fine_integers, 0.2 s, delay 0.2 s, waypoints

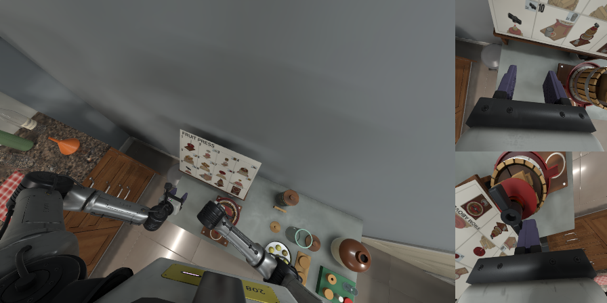R 190 65 275, 0 -1 -100, -91 41 0, 0. L 242 259 241, 63 -13 -77, -21 -98 0, 50. Base. Head 11 69. Camera 215 11 1023, 36 7 -93, 19 -98 0
18998,6460,27494,16969,-26385,89,0,24186,25925,24119,28714,-3034,10435,4990,0,0,0,1951,11994

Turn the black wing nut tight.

23104,1156,27494,20778,-23525,-2,21,24204,25885,24111,28678,-3097,10487,4990,-3,16,-4,1942,11987
